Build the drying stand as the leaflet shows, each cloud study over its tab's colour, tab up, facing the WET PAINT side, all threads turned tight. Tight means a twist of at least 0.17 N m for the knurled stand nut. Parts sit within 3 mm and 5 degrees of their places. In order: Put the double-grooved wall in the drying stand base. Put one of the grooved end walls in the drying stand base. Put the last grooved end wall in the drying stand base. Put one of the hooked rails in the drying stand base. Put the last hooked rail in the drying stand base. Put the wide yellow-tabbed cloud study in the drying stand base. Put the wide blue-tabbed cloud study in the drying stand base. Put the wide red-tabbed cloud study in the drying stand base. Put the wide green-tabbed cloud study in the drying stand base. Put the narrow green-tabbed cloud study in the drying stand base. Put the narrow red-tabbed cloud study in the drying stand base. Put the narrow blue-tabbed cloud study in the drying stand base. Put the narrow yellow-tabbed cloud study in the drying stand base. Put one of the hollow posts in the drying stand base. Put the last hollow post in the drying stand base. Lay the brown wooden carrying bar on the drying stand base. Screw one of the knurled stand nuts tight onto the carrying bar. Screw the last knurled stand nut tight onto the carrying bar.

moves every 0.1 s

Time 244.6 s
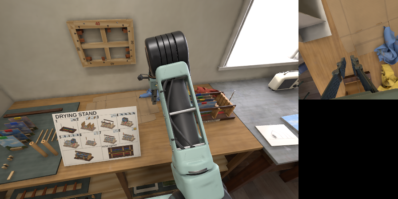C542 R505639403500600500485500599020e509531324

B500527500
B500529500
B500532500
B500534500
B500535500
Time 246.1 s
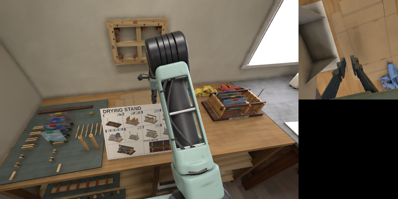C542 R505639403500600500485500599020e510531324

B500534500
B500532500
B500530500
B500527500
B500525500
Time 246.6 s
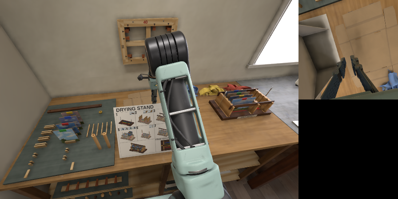C542 R505639403500600500485500599020e509531324

B500522500
B500519500
B500516500
B500513500
B500509500
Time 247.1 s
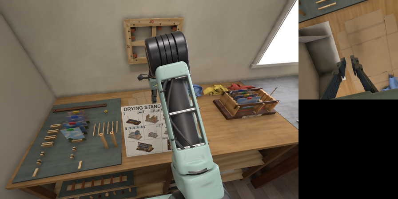C542 R505639403500600500485500599020e509531324

B500505500
hold
hold
hold
R483500501
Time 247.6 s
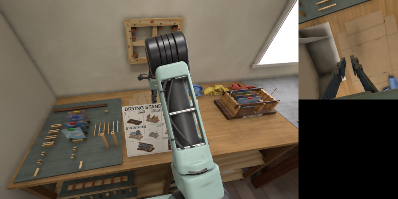C542 R505639403500600500485500599020e508531324

R464500501
R452501500
R449501499
R448501497
R447501495
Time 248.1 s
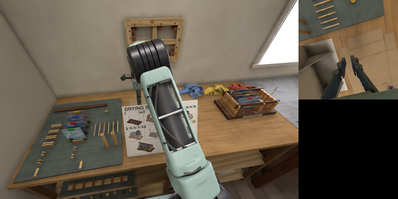C542 R478640402501600499485501599020e497535324

R448501493
R449500491
R448501489500499501500
R448501487
R450501485
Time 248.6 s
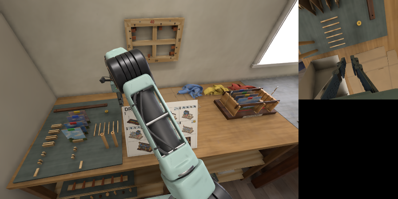C542 R451640396500600499484501599020e485541322

R450500483
R451501480
R452501478
R452501476
R453501474
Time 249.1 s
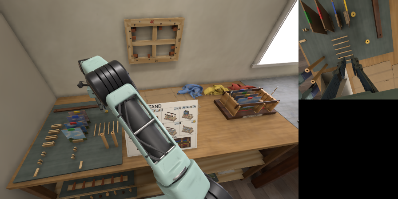C542 R424641385500600499484501599020e473546317

R455500473
R456500471
R457501469500499501500
R459502468
R459500466
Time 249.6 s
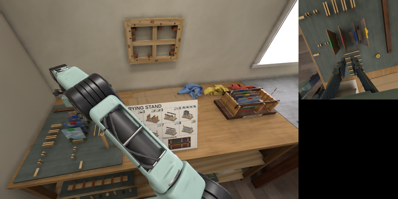C542 R403641370500600499484501599020e463551309

R462500466
R466501467
R473501473
R485500484
hold
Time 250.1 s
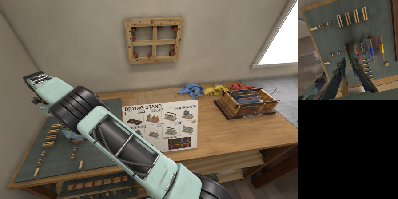C542 R388641355500600500483500599020e456556303

hold
R500500501
hold
R500502500
R500510500
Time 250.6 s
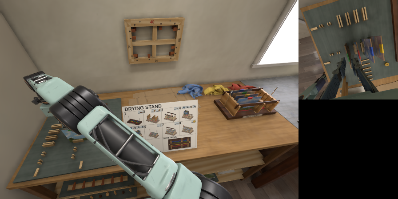C542 R388642356500600499483501599020e456556303

R499518500
R499519500
R500515500
R500509500
R500505500
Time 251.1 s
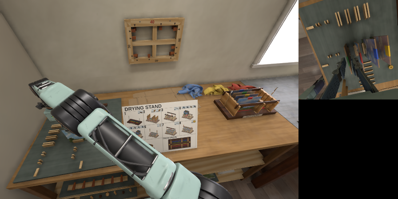C542 R387649356500600499483501599020e455559303

hold
R500501500
R500500500500500500480
hold
hold
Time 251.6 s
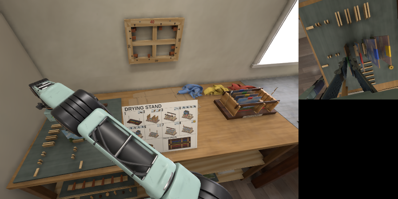C542 R387650356500600499483501599004e455559303

hold
hold
hold
R500497500
R500483500
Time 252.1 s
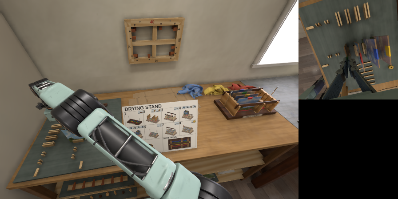C542 R387649355500600499483501599003e455559303

R501465501
R503452502
R506449504
R511449508
R517452513
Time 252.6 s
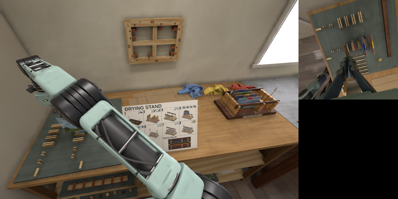C542 R391623358499600499483500599003e459551303

R525458518
R531465522500500499500
R538475525
R542482526
R544489526500500499500
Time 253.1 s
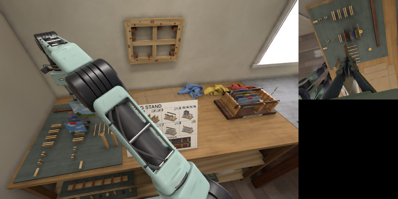C542 R407609370500600499483501599003e469541307

R546494526500500498500
R548499525
R549502524
R550505521501501499500
R549507519501501498500
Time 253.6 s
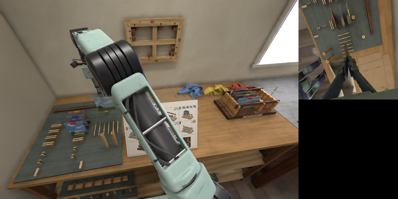C542 R436609383502600500484500599003e480532309

R550507518500500498500
R551507517
R552508515500500499500
R552507513
R552507511500500498500
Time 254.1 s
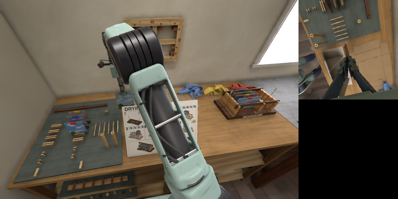C542 R461613391503600500484500599003e491526311

R550507509
R546507507
R539505505501501499500
R522503503
R507500501500500499500
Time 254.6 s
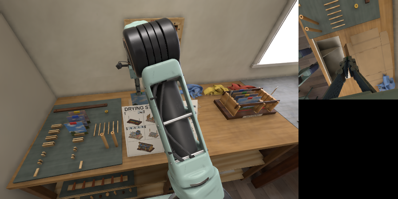C542 R482616394505600501485500599003e498523312

hold
hold
hold
B500499500
B500497500
B500494500
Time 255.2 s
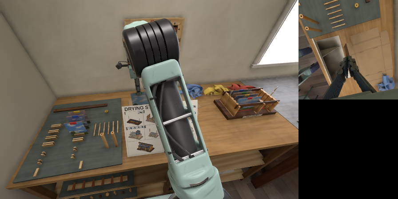C542 R482616394505600500484501599003e499523312

R500500500 B500490500
B500487500
B500485500
B500483500
B500481500
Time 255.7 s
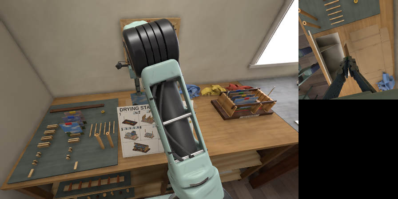C542 R482616394505600500484501599003e499523312

B500479500
B500476501
B500474501
B500472500
B500470500
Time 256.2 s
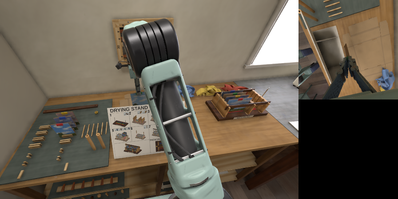C542 R482616394505600500484501599003e500523312

B500468500
B500466500
B500466500
B500464501
B500463501
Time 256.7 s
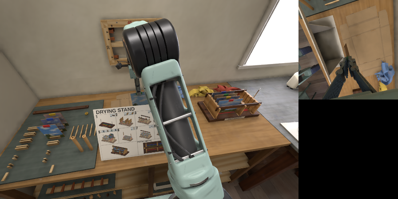C542 R482616394505600500485501599003e499523312

B500462500
B500461500
B500461500
B500460501
B500460501
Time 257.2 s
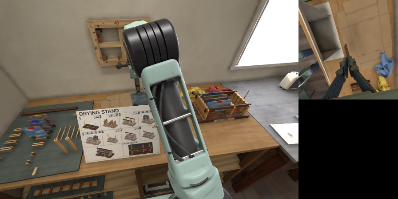C542 R482616394505600500484501599003e498523312

B500459500
B500460500
B500461500
B500461501
B500461501
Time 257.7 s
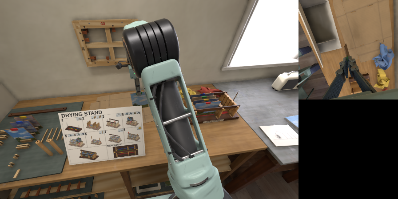C542 R482616394505600500484501599003e499523312

B500462500
B500463500
B500464500
B500466500
B500468500
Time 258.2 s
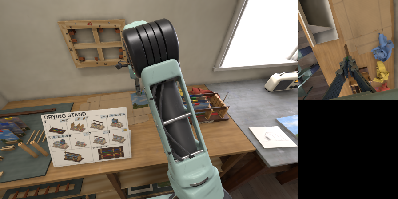C542 R482616394505600500484501599003e498523312

B500469501
B500471501
B500472500
B500475500
B500477500
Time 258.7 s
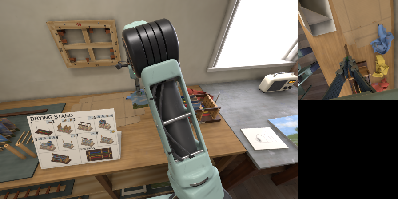C542 R482616394505600500484501599003e498523312

B500479500
B500482500
B500485500
B501487500
B501489500
